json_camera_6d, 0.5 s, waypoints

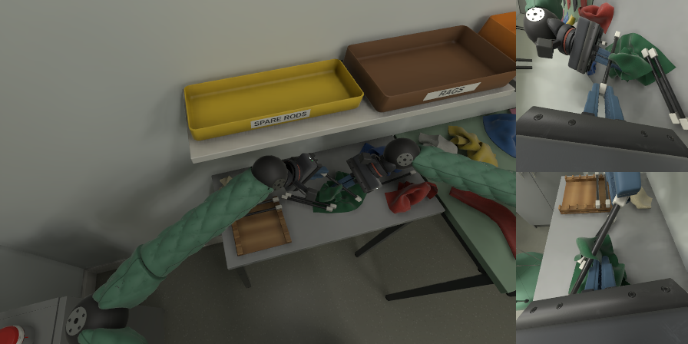R 250 52 777, -72 49 49, -35 -86 36, 2. L 187 1 714, 77 -2 64, -49 63 60, 12. Base. Camera 748, -3 -52 -85
{"right": {"position": [0.250, 0.052, 0.777], "rotation": [-0.606, -0.090, -0.791, -0.346, -0.865, 0.363], "gripper": 0.002}, "left": {"position": [0.187, 0.001, 0.714], "rotation": [0.410, 0.779, -0.474, -0.491, 0.627, 0.605], "gripper": 0.012}, "base": [0.000, 0.000, 0.000]}

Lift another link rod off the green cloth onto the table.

{"right": {"position": [0.250, 0.052, 0.778], "rotation": [-0.613, -0.087, -0.786, -0.346, -0.865, 0.365], "gripper": 0.002}, "left": {"position": [0.190, 0.001, 0.713], "rotation": [0.410, 0.770, -0.489, -0.463, 0.637, 0.616], "gripper": 0.005}, "base": [0.000, 0.000, 0.000]}
